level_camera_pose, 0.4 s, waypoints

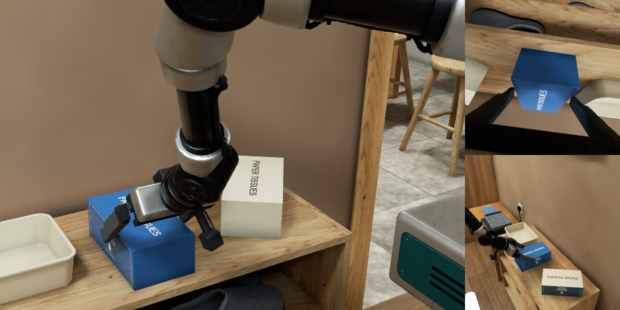R -129 582 1030, -38 67 63, -86 -1 -51, 128. Camera 658, 1 40 92, 100 -2 0
R468646507462567563414499449128

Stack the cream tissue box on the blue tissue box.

R476638517483593531409498459128
